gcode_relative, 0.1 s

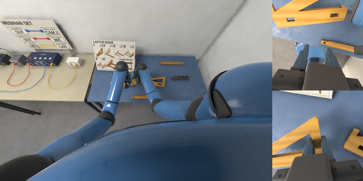R 620 -169 77, 33 21 -92, 3 -98 -21, 21. L 498 -67 179, 2 -3 -100, -23 -97 3, 44. Base. Camera 91 -20 851, 44 -14 -89, -31 -95 0

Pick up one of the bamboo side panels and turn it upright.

T1 G91 G1 X1.4 Y-1.4 Z4.0 A1.0 B-3.6 C1.5 S0.1
T2 G91 G1 X2.9 Y-1.3 Z1.0 A0.1 B0.1 C-1.7 S44.2
